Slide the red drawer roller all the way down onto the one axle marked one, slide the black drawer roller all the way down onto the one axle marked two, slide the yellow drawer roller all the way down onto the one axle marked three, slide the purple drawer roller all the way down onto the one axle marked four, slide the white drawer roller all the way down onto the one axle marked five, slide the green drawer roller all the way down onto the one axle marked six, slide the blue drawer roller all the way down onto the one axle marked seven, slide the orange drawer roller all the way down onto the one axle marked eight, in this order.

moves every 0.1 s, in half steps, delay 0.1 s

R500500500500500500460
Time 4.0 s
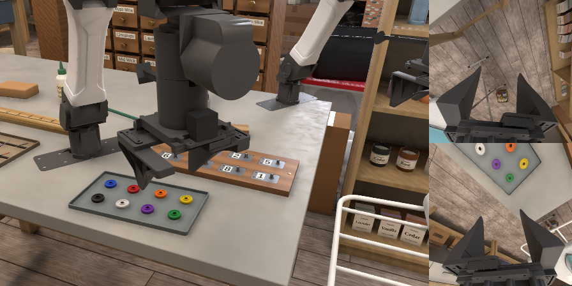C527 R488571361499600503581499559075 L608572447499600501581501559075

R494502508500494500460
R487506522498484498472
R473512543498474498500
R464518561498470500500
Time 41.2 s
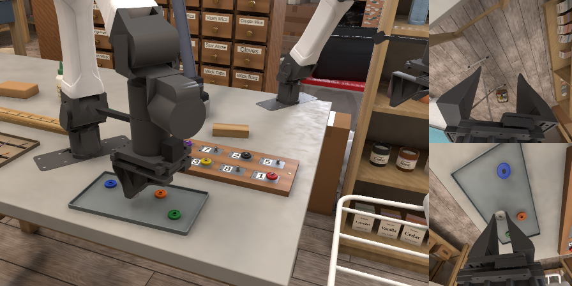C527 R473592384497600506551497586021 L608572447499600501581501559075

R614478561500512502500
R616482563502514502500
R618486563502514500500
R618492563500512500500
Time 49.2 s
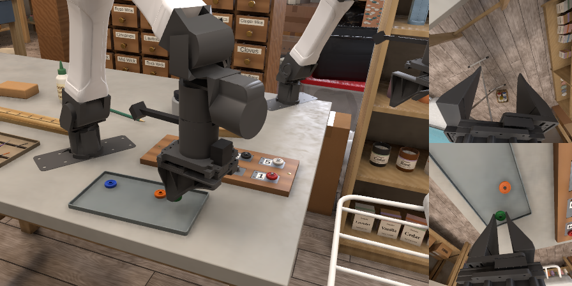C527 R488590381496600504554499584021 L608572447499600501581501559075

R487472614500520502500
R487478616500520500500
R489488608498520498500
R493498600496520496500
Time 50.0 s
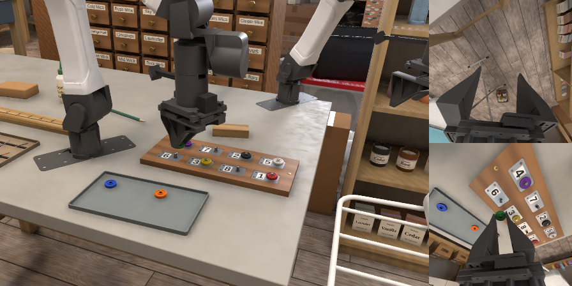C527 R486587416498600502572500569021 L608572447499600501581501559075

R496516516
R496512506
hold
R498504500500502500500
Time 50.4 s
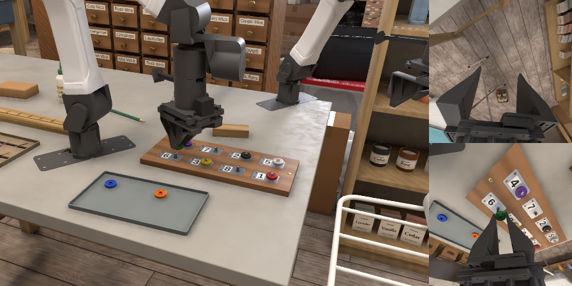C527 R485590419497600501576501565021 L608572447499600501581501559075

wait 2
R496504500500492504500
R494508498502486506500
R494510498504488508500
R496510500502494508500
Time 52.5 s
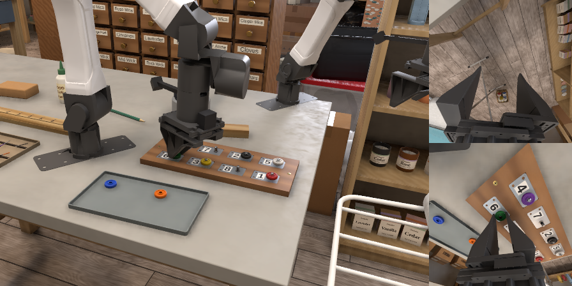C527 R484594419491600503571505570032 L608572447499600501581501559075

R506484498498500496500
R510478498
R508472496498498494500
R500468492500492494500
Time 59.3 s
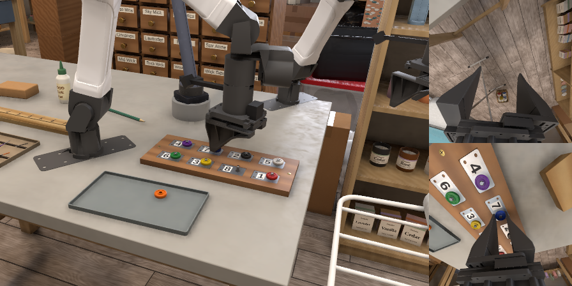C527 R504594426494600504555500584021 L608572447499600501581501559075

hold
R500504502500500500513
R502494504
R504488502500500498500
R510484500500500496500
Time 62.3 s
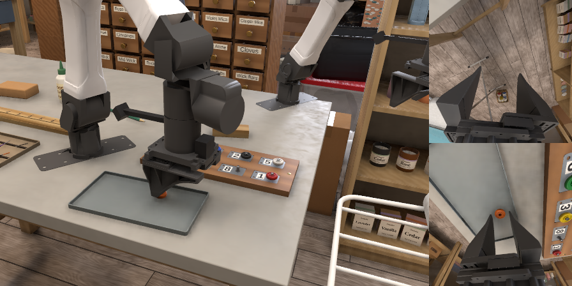C527 R481596389495600505542498591034 L608572447499600501581501559075

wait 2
R496508502
hold
R498506502502498502466
R500502502500498500500
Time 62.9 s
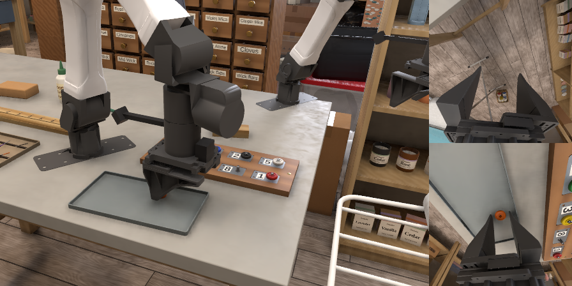C527 R481597389495600505542497591034 L608572447499600501581501559075

R502498502500500500500
R502496500
hold
R504496498498500498500
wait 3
R508480500496506498500
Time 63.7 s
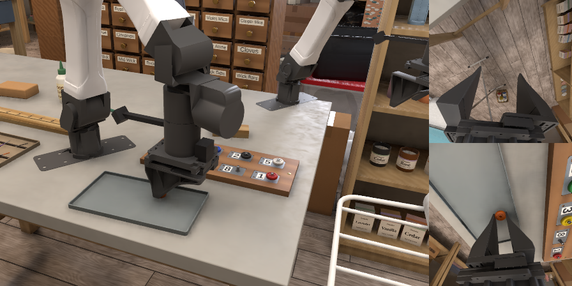C527 R481597389495600505542497591021 L608572447499600501581501559075

R516464504494514498500
R534454511494522502500
R553454521494526504500
R581460534494528504500
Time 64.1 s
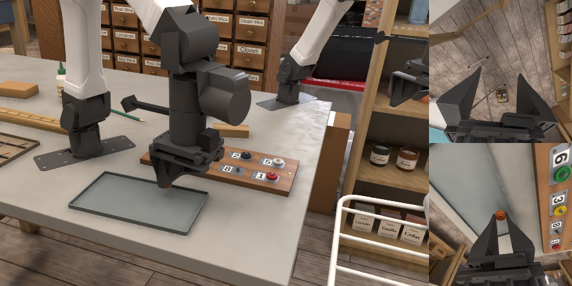C527 R484592391494600504551499586021 L608572447499600501581501559075

R601472547496528504500
R607486553496528504500
R599496554494530504500
R585502548494530504500
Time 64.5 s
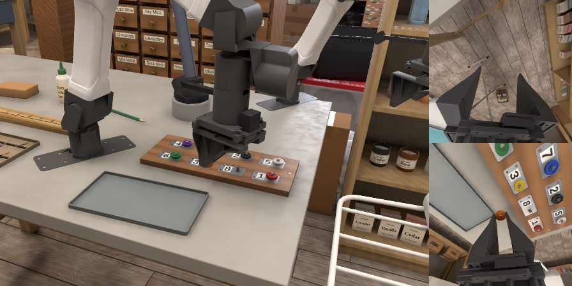C527 R503587400494600502566502575021 L608572447499600501581501559075

R571508542494528502500
R555516529494524500500
R538524517496520498500
R518528510496514500500
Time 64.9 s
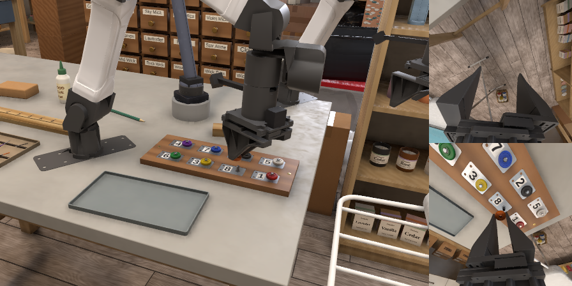C527 R514588407493600500578505563021 L608572447499600501581501559075

R504526506498506504500
R496514502500502504500
R498504500502500502500
R500500500
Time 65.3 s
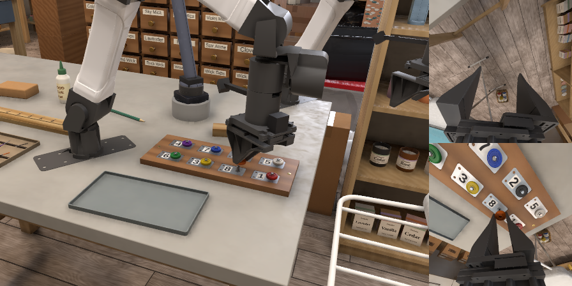C527 R516590407493600500580505559021 L608572447499600501581501559075

hold
R500502500500500500500
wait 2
R498508500502496502500
R496514500502492506500
R496518500
R496518498502496506500
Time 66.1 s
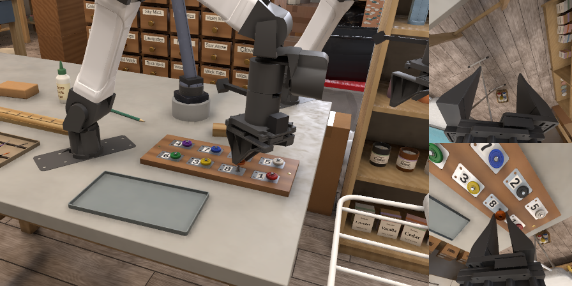C527 R515591408493600500579506561021 L608572447499600501581501559075

R498516500502498504500
R500516502
R498520502500500504500
R496526500500502504500
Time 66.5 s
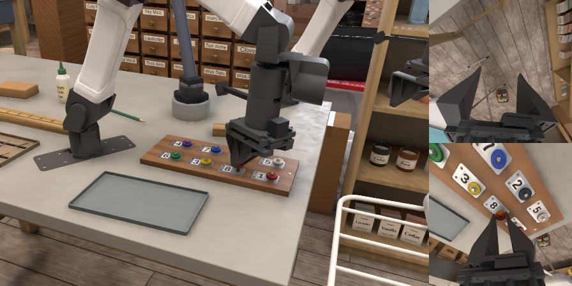C527 R515592408491600501578506562021 L608572447499600501581501559075

R496526500
R498520500500502502500
hold
hold
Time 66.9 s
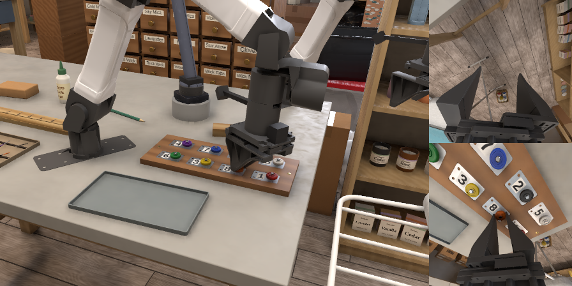C527 R515594407490600501579507561021 L608572447499600501581501559075

R502504500500500500513
R504496500500500498500
R506490498
R506484498498500496500
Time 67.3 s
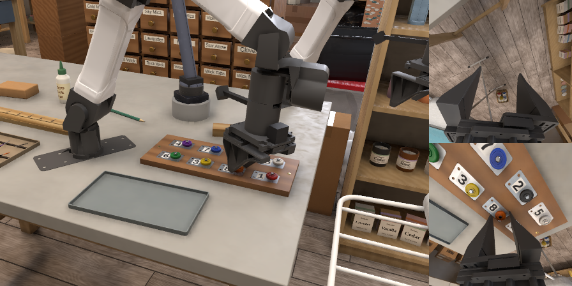C527 R515594408490600501579507562034 L608572447499600501581501559075

R508478498
R508468496
R504454496
R498438490500500494500
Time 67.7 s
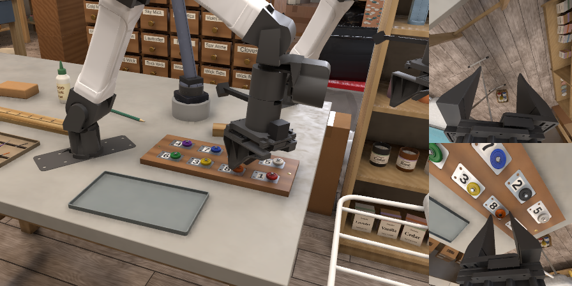C527 R515592407490599501579507561034 L608572447499600501581501559075

R482424482
R467416473498500496500
R457414469
R453420471
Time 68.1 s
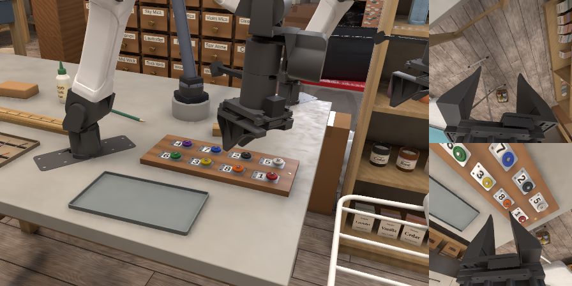C527 R511580404491600501579506561034 L608572447499600501581501559075

R459438475
R470458481
R482474488
R492482492
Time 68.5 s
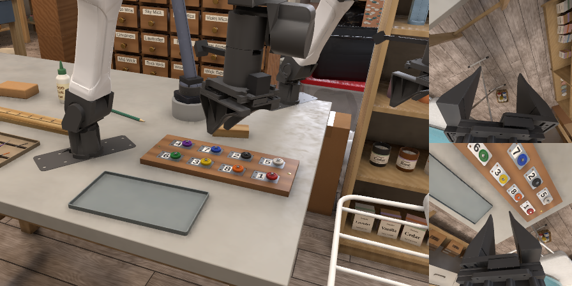C527 R504571401491600502579506561034 L608572447499600501581501559075

hold
hold
hold
hold
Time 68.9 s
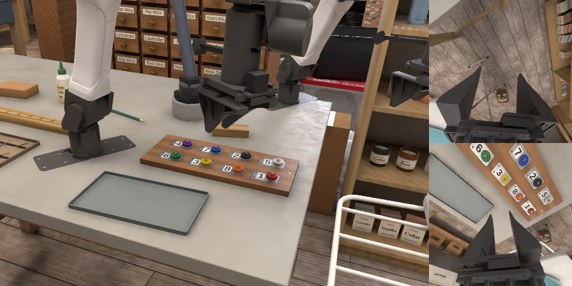C527 R504571401491600502579506561034 L608572447499600501581501559075

hold
hold
hold
hold
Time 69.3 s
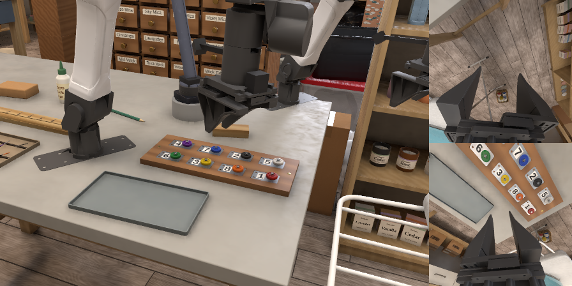C527 R504571401491600502579506561034 L608572447499600501581501559075

done
